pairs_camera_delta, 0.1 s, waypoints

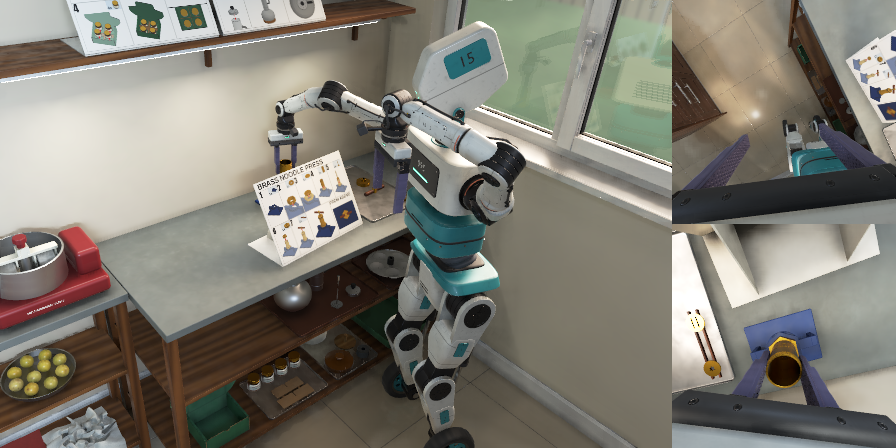R -201 -215 2379, -5 85 52, -95 13 -30, 52. L 138 -76 1602, -5 85 53, -33 -51 80, 128. Base. Camera 1222, 5 -85 -52

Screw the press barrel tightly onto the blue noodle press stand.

R: position x=+0 y=+0 z=+0 rotation rx=-1.3 ry=+21.6 rz=+13.6 grip=-10 | L: position x=+1 y=+0 z=+0 | base forward=+0 left=+0 turn_left=+0.0
